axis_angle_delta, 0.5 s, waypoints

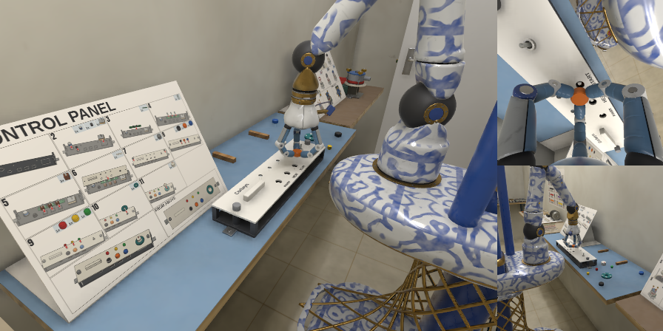R 322 87 75, 0 -2 -100, -45 89 -2, 21, tips 0 -19 132, 16 8 132, -16 9 131. Base. Camera 72 783 433, 44 -76 -48, -86 -51 3

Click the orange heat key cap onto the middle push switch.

position: 0.1 5.2 -2.4; rotation: 0.26 0.03 0.96 2.9; gripper: 0.6; thumb: 0.0 0.6 -0.4; index: -0.9 -0.5 -0.6; middle: 0.9 -0.5 -0.7
base: 0.0 0.0 0.0
